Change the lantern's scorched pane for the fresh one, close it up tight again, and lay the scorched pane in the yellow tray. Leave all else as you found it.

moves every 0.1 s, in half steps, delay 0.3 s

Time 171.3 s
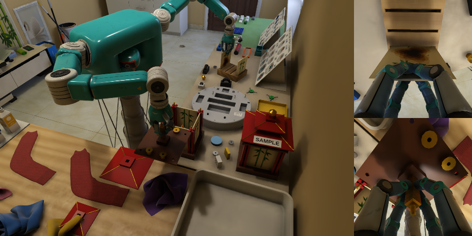C542 R483650400500600500407500535007t500489622i511500623m500509623r490500622e411600401 L580681619500600501503501400002t500507623i507500623m500491623r491500622e522590642

Rt499525481i464506469m497466470r533506473 L498508500i476502483m502525483r522502485
Rt499525481i464506469m497466470r533506473 L498506500i476502483m502525483r522502485
Rt499525481i464506469m497466470r533506473 L500506502i476502483m502525482r522502484
Rt499525481i464506469m497466470r533506473 L500506502i476502483m502525482r522502484
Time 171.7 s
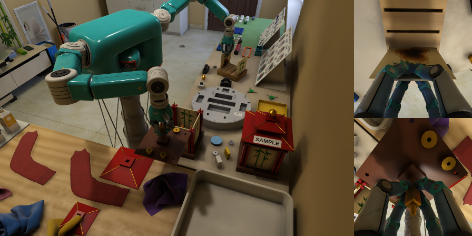C542 R483650400500600500406500535007t500488622i511500623m500509623r490500622e411600401 L580684619500600501503501400002t500507623i507500623m500491623r491500622e523591642

Rt499525481i464506469m497466470r533506473 Li476502483m502525483r522502485
Rt499525481i464506469m497466470r533506473 L498498502i476502483m502525483r522502485
Rt499525481i464506469m497466470r533506473 Li476502483m502525483r522502485
Rt499525481i464506469m497466470r533506473 Li476502483m502525483r522502485
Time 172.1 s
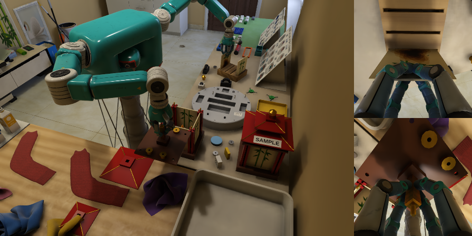C542 R483650400500600500407500535007t500488622i511500623m500509623r490500622e411600401 L580685619500600501503501400002t500507623i507500623m500491623r491500622e524592642

Rt499525481i464506469m497466470r533506473 Li476502483m502525483r522502485
Rt499525481i464506469m497466470r533506473 Li476502483m502525483r522502485
Rt499525481i465506469m497466470r533506473 Li476502483m502525483r522502485
Rt499525481i465506469m497466470r533506473 Lt500489494i486502492m501515492r513502493
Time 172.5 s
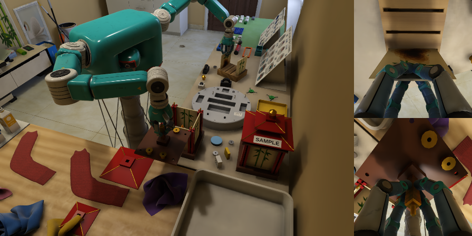C542 R483650400500600500407500535007t500488622i511500623m500509623r490500622e411600401 L580685619500600501503501400002t500507623i507500623m500491623r491500622e524592642

Rt499525481i465506469m497466470r533506473 L498498500500498500500t500499499i499500499m500502499r501500499
Rt499525481i465506469m497466470r533506473 L498498500500496500500t500501500i501500500m500499500r499500500
Rt499525481i465506469m497466470r533506473 L500496500t500503500i502500500m500498500r497500500
Rt499525481i465506469m497466470r533506473 L500490502t500503500i503500500m500497500r497500500
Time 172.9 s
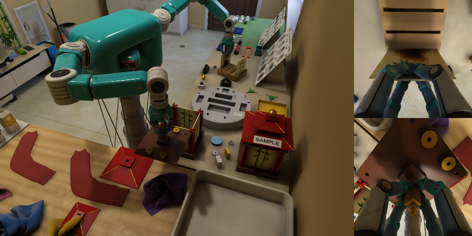C542 R483650400500600500406500535007t500488622i511500623m500509623r490500622e411600401 L580685619500600501503501400003t500507623i508500623m500491624r491500622e524592642

Rt499525481i465506469m497466470r533506473 L498478502t500507499i507500499m500493499r493500499
Rt499525481i465506469m497466470r533506473 L504462496t500517499i517500499m500484499r483500500
Rt499525481i465506469m497466470r533506473 L519446483t500514499i515500499m500486499r486500500
Rt499525481i465506469m497466470r533506473 L538448464500502500500t500509500i510500500m500491500r492500501
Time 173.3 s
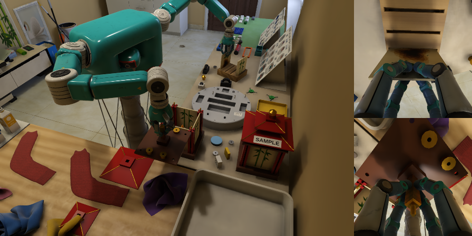C542 R483650400500600500406500535007t500489622i511500623m500509623r490500622e411600401 L580684619500600501505501400010t500511624i511500623m500488624r487500623e524592642

Rt499525481i465506469m497466470r533506473 L563468441r499500501
Rt499525481i465506469m497466470r533507473 L576486430500502500500t500500501i500500501
Rt499525481i465506469m497466470r533507473 L574492432498502500500i500500501
Rt499525481i465506469m497466470r533507473 L559492445
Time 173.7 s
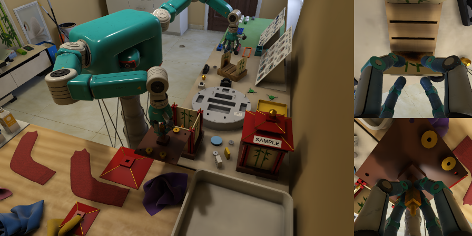C542 R483650400500600500407500535007t500488622i511500623m500509623r490500622e411600401 L586674613500600500504500400037t500525623i525500622m500475623r474500623e524591641

Rt499525481i465506469m497466470r533507473 L538494464500502498500
R498494502t499525481i465506469m497466470r533507473 L521494479m500501500
Rt499525481i465506469m497466470r533507473 L508496492
Rt499525481i465506469m497466470r533507473
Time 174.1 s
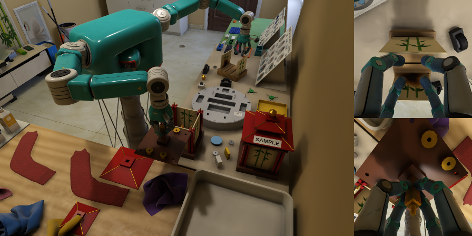C542 R483650400500600500406500535007t500489622i511500623m500509623r490500622e411600401 L601674599500600500503500400037t500525623i525500623m500475623r475500623e537598630

Rt499525481i465506469m497466470r533507473
Rt499525481i465506469m497466470r533507473
Rt499525481i465506469m497466470r533507473
Rt499525481i465506469m497466470r533507473
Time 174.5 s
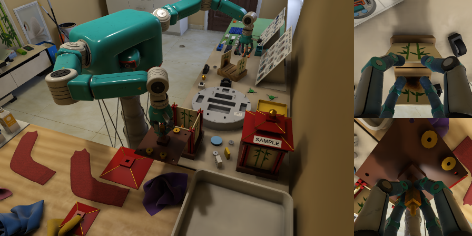C542 R483650400500600500407500535007t500489622i511500623m500509623r490500622e411600401 L603674597500600500502500400036t500525624i525500623m500476623r475500623e539600627

Rt499525481i465506469m497466470r533507473 L498506502
Rt499525481i465506469m497466470r533507473 L498518504
Rt499525481i465507469m497466470r533507473 L500532504
Rt499525481i465507469m497466470r533507473 L500542502
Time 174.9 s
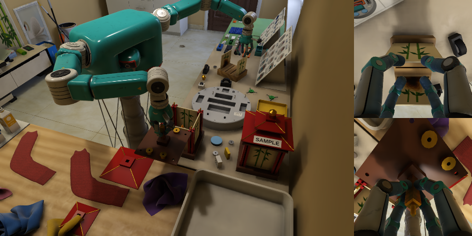C542 R483650400500600500407500535007t500489622i511500623m500509623r490500622e411600401 L603674597500600500502500400036t500525624i525500623m500476623r475500623e539600627

Rt499525481i465507469m497466470r533507473 L498538502
Rt499525481i465507469m497466470r533507473 L498526500
Rt499525481i465507469m497466470r533507473 L498512502
Rt499525481i465507469m497466470r533507473
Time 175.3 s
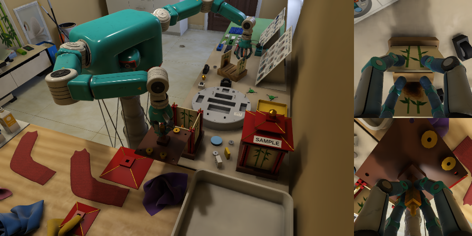C542 R483650400500600500406500535007t500489622i511500623m500509623r490500622e411600401 L603682598500600500502500400036t500525624i525500623m500476623r475500623e540603626

Rt499525481i465507469m497466470r533507473
Rt499525481i465507469m497466470r533507473 L500496500
Rt499525481i465507469m497466470r533507473
Rt499525481i465507469m497466470r533507473 Lt500496500i496500500m500503500r504500500
Rt499525481i465507469m497466470r533507473 Lt500494500i495500500m500505500r506500500
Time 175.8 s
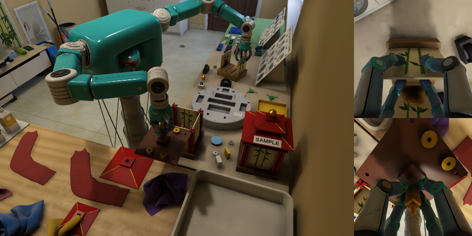C542 R483650400500600500406500535007t500489622i511500623m500509623r490500622e411600401 L603685598500600500502500400036t500525624i525500623m500476623r475500623e541604626

Rt499525481i465507469m497466470r533507473 Lt500494500i494500500
Rt499525481i465507469m497466470r533507473 L498496502t500494500i494500500m500505500r506500500
Rt499525481i465507469m497466470r533507473 Lt500494500i494500500m500505500r506500500
Rt499525482i465507469m497466471r533507473 Lt500494500i494500500m500505500r506500500
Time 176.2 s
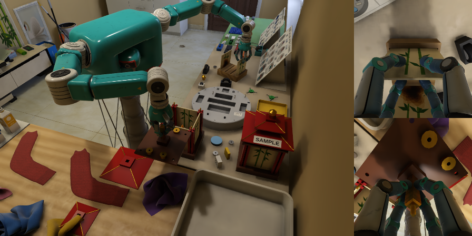C542 R483650400500600500406500535007t500489622i511500623m500509623r490500622e411600401 L603685598500600500502500400031t500522624i523500623m500478623r478500623e541604625

Rt499525482i465507469m497466471r533507473 Lt500494500i494500500m500505500r506500500
Rt499525481i465507469m497466470r533507473 Lt500494500i494500500m500505500r506500500
Rt499525481i465507469m497466470r533507473 Lt500494500i494500500m500505500r506500500
Rt499525481i465507469m497466470r533507473 Lt500494499i494500499m500505500r507500499
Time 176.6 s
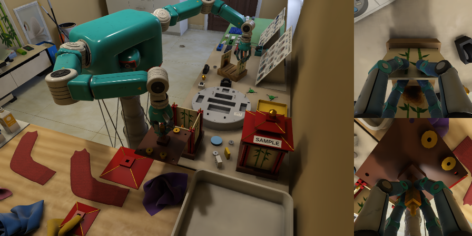C542 R483650400500600500406500535007t500489622i511500623m500509623r490500622e411600401 L603685598500600500502500400018t500515624i516500624m500483623r484500624e541604626

Rt499525481i465507469m497466470r533507473 L498494502t500499499i494500499m500505500r501500499
Rt499525481i465507469m497466470r533507473 L498480502t500497499i497500499m500502499r504500498
Rt499525481i465507469m497466470r533508473 L498462500500498500500t500491495i489500494m500511494r513500493
Rt499525481i465507469m497466470r533508473 L496434498t500484491i481500487m500519487r523500486
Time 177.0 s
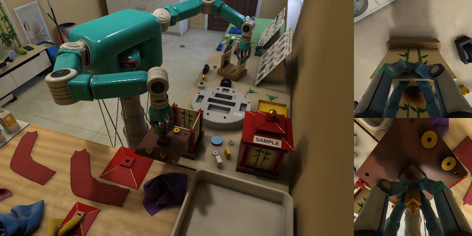C542 R483650400500600500406500535007t500488622i511500623m500509623r490500622e411600401 L603685598500600500502500400008t500509624i510500624m500488624r489500625e541604626

Rt499525481i465507469m497466470r533508473 L490412491500498500500t500480487i475500481m500525482r528500480e485462509
Rt499525481i465507469m497466470r533508473 L466416462500494500500r527500481
Rt499525481i465507469m497466470r533508473 L440434427500492502500i477500483m500522484
Rt499525481i465507469m497466470r533508473 L425454408500492502500t500482488
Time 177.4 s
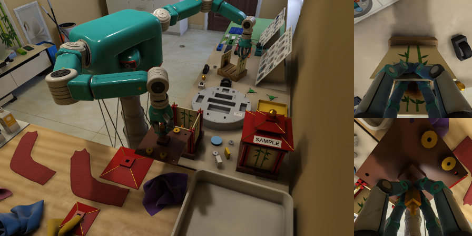C542 R483650400500600500406500535007t500488622i511500623m500509623r490500622e411600401 L603677597500600500503500400004t500508624i508500623m500490623r491500624e540601627

Rt499525481i465507469m496466470r533508473 L419466402500492500500m500522485
Rt499525481i465507469m496466470r533508473 L417472399500494500500
Rt499525481i465507469m496466470r533508473 L417472399500494500500
Rt499525481i465507469m496466470r533508473 L417470397498492502500
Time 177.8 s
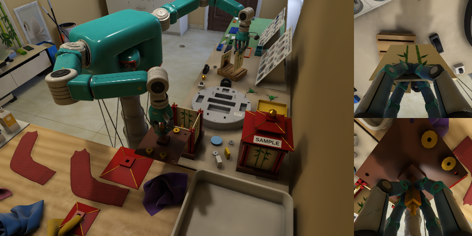C542 R483650400500600500406500535007t500488622i511500623m500509623r490500622e411600401 L592663583500600500508500400003t500507623i507500622m500491622r491500623e537595629

Rt499525481i465507469m496466470r533508473 L419472400498492502500e526492455
Rt499525481i465507469m496466470r533508473 L419472400500492500500
Rt499524481i465508469m496466470r533508473 L417472399500492500500
Rt499524481i465508469m496466470r533508473 L417472399500492502500
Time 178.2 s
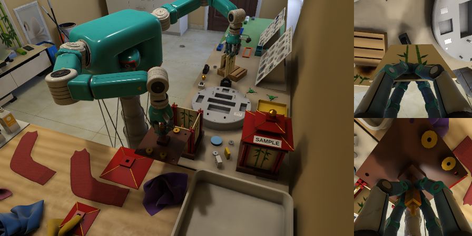C542 R483650400500600500407500535007t500488622i511500623m500509623r490500622e411600401 L574658561500600500513500401003t500507623i507500622m500491622r491500623e539594625

Rt499525481i465508469m496466470r533508473 L419470400500492502500
Rt499524482i465508469m496466470r533508473 L417470397500492500500e527488403
Rt499524482i465508469m496466470r533508473 L417472399500492500500e520484397
Rt499524482i465508469m496466470r533508473 L417472399500492500500e512482390
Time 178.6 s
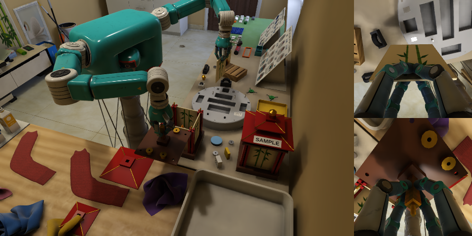C542 R483650400500600500407500535007t500488622i511500623m500509623r490500622e411600401 L556652539500600500519500402003t500507623i507500622m500491622r491500623e546593611

Rt499524482i465508469m496466470r533508473 L419470400498492500500
R498494502t499524482i465508469m496466470r533508473 L419472400498494500500
Rt499524482i465508469m496466470r533508473 L417472399500494502500
Rt499524482i465508469m496466470r533508473 L417472399500492502500
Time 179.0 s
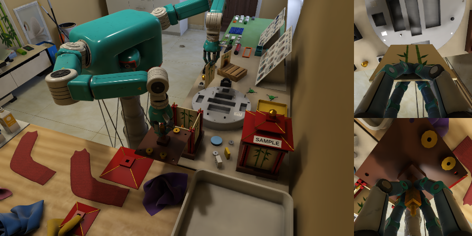C542 R483650400500600500406500535007t500488622i511500623m500509623r490500622e411600401 L538647517500600501524501403003t500507623i507500622m500491622r491500623e551590588

Rt499524482i465508469m496466470r533508473 L417472399498492500500
Rt499524482i465508469m496466470r533508473 L417472401498494500500i477501483m499522485r526501481
Rt499524482i465508469m496466470r533508473 L417472399498494500500i477501483m499522485r526501481
Rt499524482i465508469m496466470r533508473 L419472400498492500500i477501483m499522485r526501481
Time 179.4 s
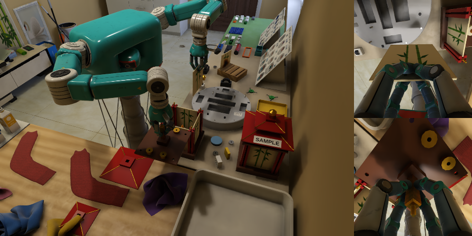C542 R483650400500600500407500535007t500488622i511500623m500509623r490500622e411600401 L521641494499600501530501405003t500507623i507500622m500491622r491500623e547586562

Rt499524482i465508469m496466470r533508473 L419472400500492500500i477501483m499522485r526501481
Rt499524482i465508469m496466470r533508473 L421474406500494500500i477501483m499522485r526501481
Rt499524482i465508469m496466470r533508473 L427480412498494500500i477501483m499522485r526501481
Rt499524482i465508469m496466470r533508473 L453502443498494498500i477502483m499522485r526502481
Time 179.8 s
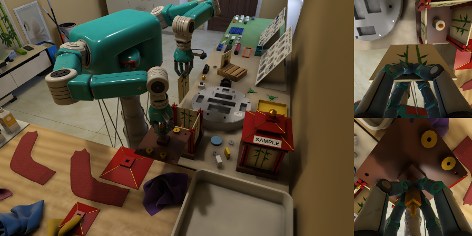C542 R483650400500600500407500535007t500488622i511500623m500509623r490500622e411600401 L503636472499600500535501406003t500507623i507500622m500491622r491500623e534584538

Rt499524482i465508469m496466470r533508473 L479522477i477502483m499522485r526502481
Rt499524482i465508469m496466470r533508473 L496518496498498500500i477502483m499522485r526502481
Rt499524482i465508469m496466470r533508473 Li477502483m499522485r526502481
Rt499524482i465508469m496466470r533508473 L498498502t500482487i477502483m499522485r526502481
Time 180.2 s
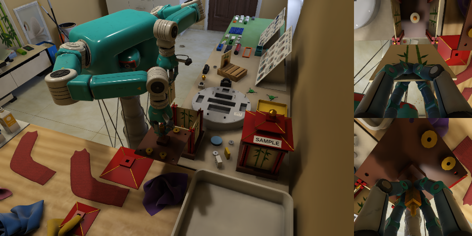C542 R483650400500600500407500535007t500488622i511500623m500509623r490500622e411600401 L488633454500600501539501408003t500507623i507500622m500491622r491500623e516584521

Rt499524482i465508469m496466470r533508473 Li477502483m499522485r526502481
Rt499524482i465508469m496466470r533508473 Li477502483m499522485r526502481
Rt499524482i465508469m496466470r533508473 L500498502498500502500i477502484m499522486r526502482
Rt499524482i465508469m496466470r533508473 L498502500496500502500i477502484m499522486r526502482
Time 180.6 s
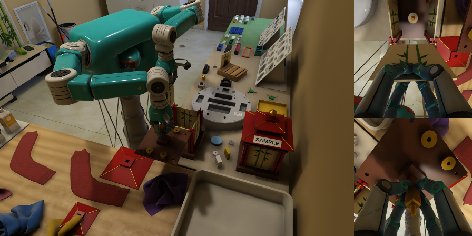C542 R483650400500600500407500535007t500488622i511500623m500509623r490500622e411600401 L488636454500600500540501408003t500507623i507500622m500491622r491500623e516585520

Rt499524482i465509469m496466470r533507473 L498504500496500502500i477502484m499522486r526502481
Rt499524482i465509469m496466470r533507473 L498504502i477502484m499522485r526502481
Rt499524482i465509469m496466470r533507473 L498504502498500502500i477502484m499522485r526502481
Rt499524482i465509469m496466470r533507473 L498506502i477502484m499522485r526502481
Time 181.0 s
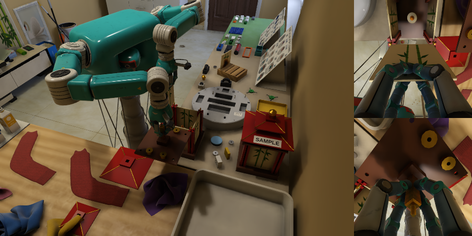C542 R483650400500600500406500535007t500488622i511500623m500509623r490500622e411600401 L488637453499600499540499408003t500507623i507500623m500491622r491500623e516585521

Rt499524482i465509469m496466470r533507473 L500508502i477502484m499522485r526502481
Rt499524482i465509469m496466470r533507473 L500508502i477502484m499522485r526502481
Rt499524482i465509469m496466470r533507473 L498506502i477502484m499522485r526502481
Rt499524482i465509469m496466470r533507473 L498506502i477502484m499522485r526502481
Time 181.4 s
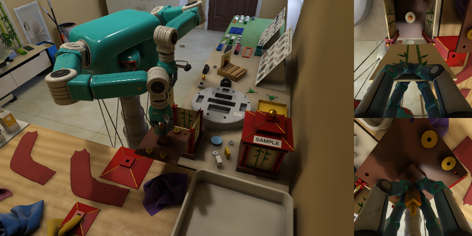C542 R483650400500600500407500535007t500488622i511500623m500509623r490500622e411600401 L488639453497600497540499408003t500507623i507500623m500491622r491500623e518586521

Rt499524482i465509469m496466470r533507473 L498508502i477502484m499522485r526502481
Rt499524482i465509469m496466470r533507473 L498508502i477502484m499522485r526502481
Rt499524482i465509469m496466470r533507473 L498506502i477503484m499522485r526502481
Rt499524482i465509469m496466470r533507473 L498506502i477503484m499522485r526503481
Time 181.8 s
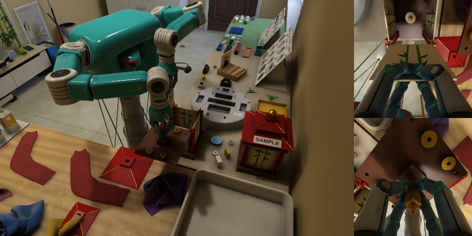C542 R483650400500600500407500535007t500488622i511500623m500509623r490500622e411600401 L488641453497600497540499408003t500507623i507500623m500491622r491500623e518588521

Rt499524482i465509469m496466470r533507473 L498508502i477503484m499522485r526503481
Rt499524482i465509469m496466470r533507473 L498508502i477503484m498522485r526503481
Rt499524482i465509469m496466470r533507473 L498506502i477503484m498522485r526503481
Rt499524482i465509469m496466470r533507473 L498506502i477503484m498522485r526503481
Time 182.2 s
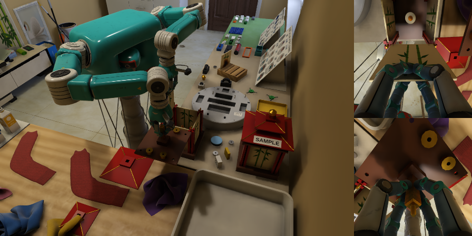C542 R483650400500600500407500535007t500488622i511500623m500509623r490500622e411600401 L488643453497600497540499408003t500507623i507500623m500491622r491500623e518589521

Rt499524482i465509469m496466470r533507473 L498496500t499482488i477503484m498522485r526503481
Rt499524482i465509469m496466470r533507473 Li477503484m498522485r526503481
Rt499524482i465509469m496466470r533507473 L498496500i477503484m498522485r526503481
Rt499524482i465509469m496466470r533507473 Li477503484m498522485r526503481
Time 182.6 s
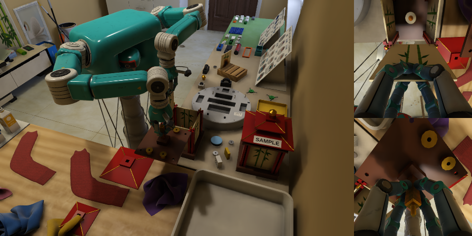C542 R483649400500600500407500535007t500488622i511500623m500509623r490500622e411600401 L488644454497600497540499408003t500507623i507500622m500491622r492500623e519589521

Rt499524482i465509469m496466470r533507473 Li477503484m498522485r526503481
Rt499524482i465509469m496466470r533507473 Li477503484m498522485r526503481
Rt499524482i465509469m496466470r533507473 L498494502i477503484m498522485r526503481
Rt499524482i465509469m496466470r533507473 L498486502i477503484m498522485r526503481
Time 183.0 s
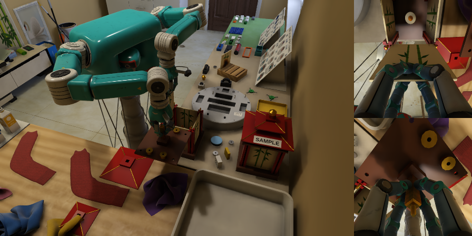C542 R483650400500600500406500535007t500488622i511500623m500509623r490500622e411600401 L488644453497600497540499408003t500507623i507500623m500491622r491500623e519589521

Rt499524483i466509470m496466471r533507474 L498484502i477503484m498522485r526503481
Rt499524483i466509470m496466471r533507474 Lt499482488i477503484m498521485r526503481
Rt499524483i466509470m496466471r533507473 Lt499482488i477503484m498521485r526503481
Rt498524482i466509470m496466470r534507472 Lt499482488i477503484m498521485r526503481
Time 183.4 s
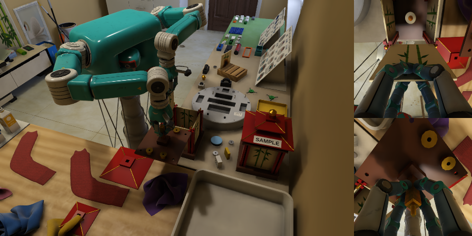C542 R483650400500600500406500535007t500488622i511500623m500509623r490500622e411600401 L488643453497600497540499408003t500507623i507500623m500491622r491500623e518589521

Rt498524482i466509470m496466470r533507472 Lt499482488i477503484m498521485r526503481
Rt498524482i466509470m496466470r533507473 Lt499482488i477503484m498521485r526503481
Rt498524482i466509470m496466470r533507473 L498496502502500498500t499482488i477503484m498521485r526503481
Rt498524482i466509470m496466470r533507472 L498500502t499482488i477503484m498521485r526503481
Rt498524482i466509470m495466470r533507472 L498504502t499482488i477503484m498521485r526503481
